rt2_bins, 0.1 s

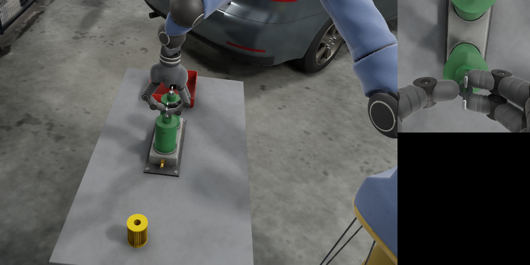R 583 -629 207, 1 -1 -100, -90 43 -1, 7, tips 0 -17 158, 15 12 160, -15 12 160. Base. Camera 926 240 928, -36 -67 -65, -91 39 10

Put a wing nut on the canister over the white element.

0 128 128 127 128 128 128 255 128 128 128 128 128 128 128 128 128 128 128 128
